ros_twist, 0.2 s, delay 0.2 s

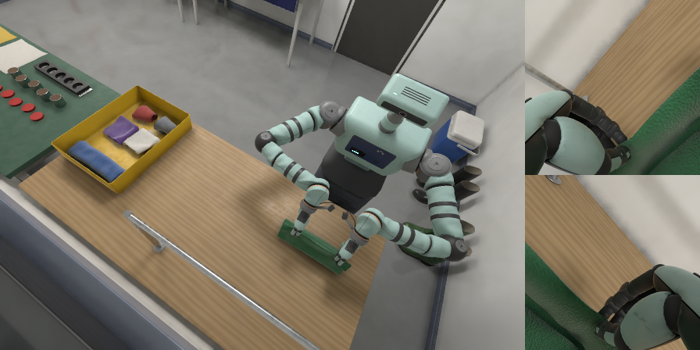R 554 -93 906, 7 0 -100, 100 -1 7, 0, tips 13 36 102, 18 49 105, 3 49 104. L 555 88 907, 7 0 -100, -100 2 -7, 1, tips 14 -36 102, 18 -49 104, 4 -49 104. Base. Camera 940 -118 1832, -48 -21 -85, -53 84 10

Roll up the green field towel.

right_twist: {linear: {x: -0.093, y: -0.002, z: -0.049}, angular: {x: 0.01, y: -0.27, z: 0.00}}
right_gripper: {position: 0.000}
right_thumb: {thumb_x: 0.000, thumb_y: 0.000, thumb_z: 0.000}
right_index: {index_x: 0.000, index_y: 0.000, index_z: 0.000}
right_middle: {middle_x: 0.000, middle_y: 0.000, middle_z: 0.000}
left_twist: {linear: {x: -0.095, y: 0.000, z: -0.053}, angular: {x: -0.01, y: -0.27, z: 0.00}}
left_gripper: {position: 0.000}
left_thumb: {thumb_x: 0.000, thumb_y: 0.000, thumb_z: 0.000}
left_index: {index_x: 0.000, index_y: 0.000, index_z: 0.000}
left_middle: {middle_x: 0.000, middle_y: 0.000, middle_z: 0.000}
cmd_vel: {linear: {x: 0.000, y: 0.000}, angular: {z: 0.00}}
